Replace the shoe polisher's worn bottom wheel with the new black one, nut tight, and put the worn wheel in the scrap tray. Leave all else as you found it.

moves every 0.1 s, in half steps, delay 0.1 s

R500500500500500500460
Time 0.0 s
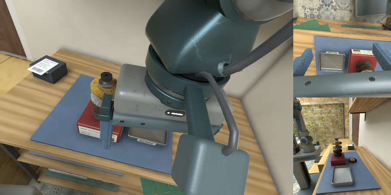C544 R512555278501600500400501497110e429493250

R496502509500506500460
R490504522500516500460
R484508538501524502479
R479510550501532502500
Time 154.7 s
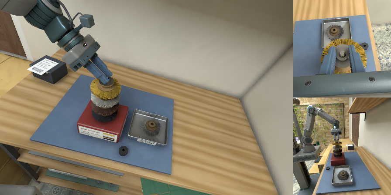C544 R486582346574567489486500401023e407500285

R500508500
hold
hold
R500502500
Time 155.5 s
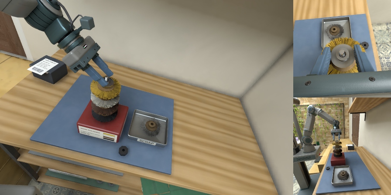C544 R486583346573567489486500401042e406501285

R500498500
R500490500
R503482501500500500507
R520478497501504506500
R540482492501510513500
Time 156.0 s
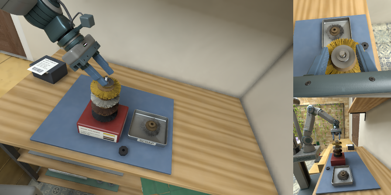C544 R486581346573567489486500401049e407500284

R553488467503516520500
R555498437505520523500
R551518419507520526500
R544540419508520528500
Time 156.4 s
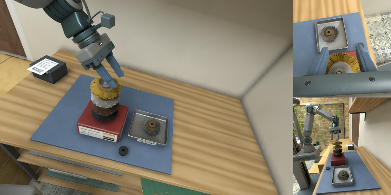C544 R496579339563576484475500403049e414498282

R538562429510522527500
R534576441511522526500
R530588453511520526500
R526594463510518524500
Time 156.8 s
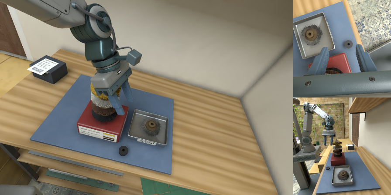C544 R505593323541589482459501409049e424499284

R524598474512518523500
R519602481513520525500e556532557
R513604487515520524500
R509604492514518522500
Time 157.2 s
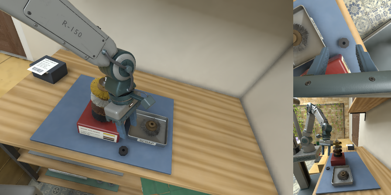C544 R510614317522597486447500415049e436506295

R502602496515518521500
R498602501517518520500
R490594504516516518500
R487582506512512516500
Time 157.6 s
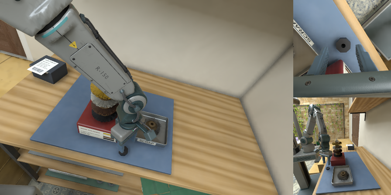C544 R511634317508600494437500422049e449512300

R490556504508506509500e542528511
R497534502
R498514501
hold
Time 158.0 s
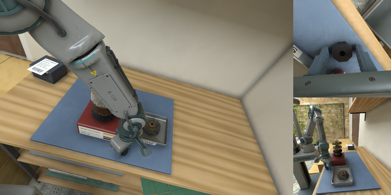C544 R509647318500600500433500426049e459518302

hold
hold
hold
R499500498500500500460
R500500500500500500460
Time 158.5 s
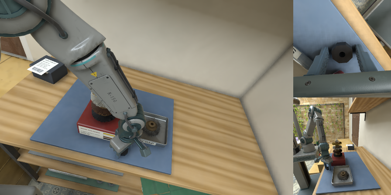C544 R509648317500600500433500426042e459518302

R500500500500500500460
hold
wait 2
R500486500
R500468500500498500500
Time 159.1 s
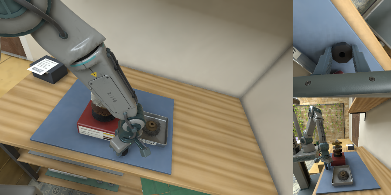C544 R509648318500600500433500426035e459518302

R500438500500486500500
R498412501500472500500
R497396502500464500500
R494392501501462502500
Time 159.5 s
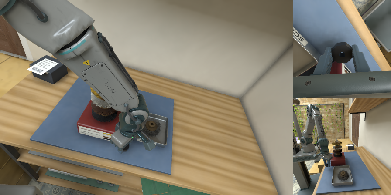C544 R509636318500600500441500419035e454512297

R492392503501462502500
R488394503500462500500
R483396506498460501500
R477398509498460501500
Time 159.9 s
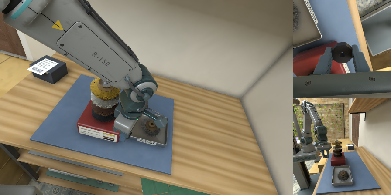C544 R507613318500600501466501406035e444502284

R471398513500462500500
R464402518500462500500
R455410526500460500500
R447420535501460502500
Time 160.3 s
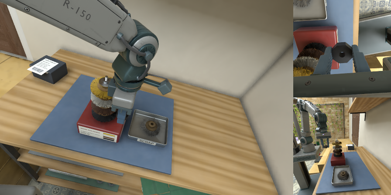C544 R501591320500600500494500400035e436497272

R440434547499462503500
R437446558498462501500
R444464573500462500500
R450480576500464500500
